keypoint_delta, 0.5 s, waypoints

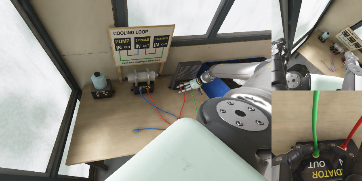R 451 680 617, -14 92 35, -97 -6 -23, 8, tips 0 -16 129, 23 102 130, 0 10 130, -23 101 130. L -264 -52 -104, -30 61 73, 70 -37 61, 126, tips 0 76 145, 23 -74 147, 0 -74 147, -23 -74 147. Base. Head -36 49. Camera 1569, 0 75 66, 100 0 0

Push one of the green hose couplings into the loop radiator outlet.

R500500500492499499508500503t500516491i500488509m500479485r500488509 L500500500 B500500500
